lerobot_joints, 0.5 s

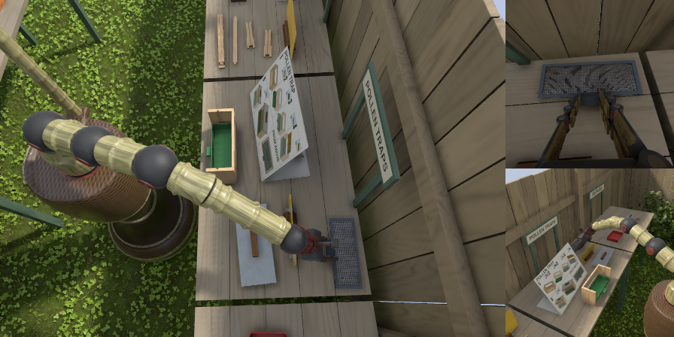R joints 24 74 -8 54 23 32 141, 928 -329 881, 52 0 -85, -1 -100 0, 39. Torso joints 245. Base. Camera 706 -480 1990, -4 39 -92, 100 0 -4
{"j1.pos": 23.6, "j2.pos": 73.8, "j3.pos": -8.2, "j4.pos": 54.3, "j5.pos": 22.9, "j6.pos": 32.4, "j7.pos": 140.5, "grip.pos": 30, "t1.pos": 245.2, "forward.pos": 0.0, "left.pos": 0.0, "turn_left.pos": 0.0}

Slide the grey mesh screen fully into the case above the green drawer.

{"j1.pos": 23.6, "j2.pos": 66.2, "j3.pos": -6.9, "j4.pos": 62.4, "j5.pos": 23.9, "j6.pos": 30.7, "j7.pos": 139.4, "grip.pos": 0, "t1.pos": 245.2, "forward.pos": 0.1, "left.pos": 0.0, "turn_left.pos": 0.0}
